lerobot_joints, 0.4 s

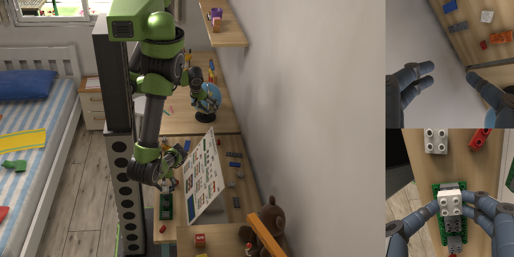R joints -64 -35 101 34 -85 57, 71 -113 59, 5 0 -100, 100 -3 5, 25, tips 0 -21 144, 12 22 146, -12 22 146. L joints -1 -35 137 -17 -97 -33, 333 236 277, 61 -10 -79, -61 57 -55, 44, tips 0 31 146, 12 -29 146, -12 -30 146. Torso joints 785. Base. Camera 73 -1266 1305, 9 79 -61, 100 -9 2
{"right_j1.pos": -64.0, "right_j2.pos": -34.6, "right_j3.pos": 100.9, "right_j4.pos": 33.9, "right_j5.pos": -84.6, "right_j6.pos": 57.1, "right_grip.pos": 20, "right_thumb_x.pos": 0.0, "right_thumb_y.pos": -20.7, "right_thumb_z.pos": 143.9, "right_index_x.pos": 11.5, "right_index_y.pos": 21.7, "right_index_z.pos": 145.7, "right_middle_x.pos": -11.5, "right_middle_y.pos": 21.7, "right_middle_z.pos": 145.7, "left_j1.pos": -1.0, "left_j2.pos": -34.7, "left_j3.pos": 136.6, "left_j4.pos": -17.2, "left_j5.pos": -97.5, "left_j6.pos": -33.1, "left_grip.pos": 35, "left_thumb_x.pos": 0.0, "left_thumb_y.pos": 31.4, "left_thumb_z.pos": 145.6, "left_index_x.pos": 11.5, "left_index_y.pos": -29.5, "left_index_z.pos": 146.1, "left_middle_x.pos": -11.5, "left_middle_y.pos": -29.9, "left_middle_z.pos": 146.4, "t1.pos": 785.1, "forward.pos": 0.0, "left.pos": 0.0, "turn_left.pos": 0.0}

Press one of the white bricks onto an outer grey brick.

{"right_j1.pos": -63.1, "right_j2.pos": -34.1, "right_j3.pos": 100.1, "right_j4.pos": 34.0, "right_j5.pos": -85.1, "right_j6.pos": 56.2, "right_grip.pos": 8, "right_thumb_x.pos": 0.0, "right_thumb_y.pos": 2.6, "right_thumb_z.pos": 134.1, "right_index_x.pos": 11.5, "right_index_y.pos": -1.0, "right_index_z.pos": 136.8, "right_middle_x.pos": -11.5, "right_middle_y.pos": -1.0, "right_middle_z.pos": 136.8, "left_j1.pos": -0.9, "left_j2.pos": -34.7, "left_j3.pos": 136.6, "left_j4.pos": -17.2, "left_j5.pos": -97.5, "left_j6.pos": -33.2, "left_grip.pos": 35, "left_thumb_x.pos": 0.0, "left_thumb_y.pos": 31.5, "left_thumb_z.pos": 145.7, "left_index_x.pos": 11.5, "left_index_y.pos": -29.6, "left_index_z.pos": 146.0, "left_middle_x.pos": -11.5, "left_middle_y.pos": -29.2, "left_middle_z.pos": 146.3, "t1.pos": 785.1, "forward.pos": 0.0, "left.pos": 0.0, "turn_left.pos": 0.0}
